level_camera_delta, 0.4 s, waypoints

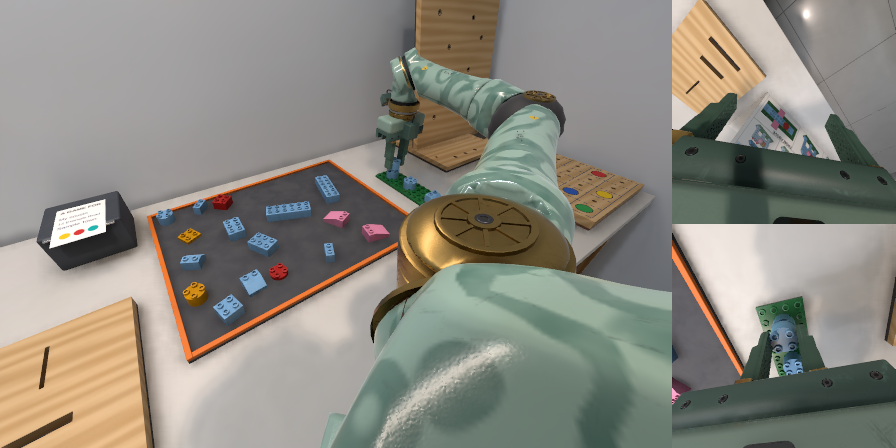R 153 340 667, -1 100 1, 84 0 55, 30. L -347 153 -94, 0 100 1, -29 0 -96, 110. Base. Head -73 39. Camera 389, 0 64 77, 100 0 0

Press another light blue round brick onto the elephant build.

R501505499500500500490 L500500500499500499500 B500500500 E501500
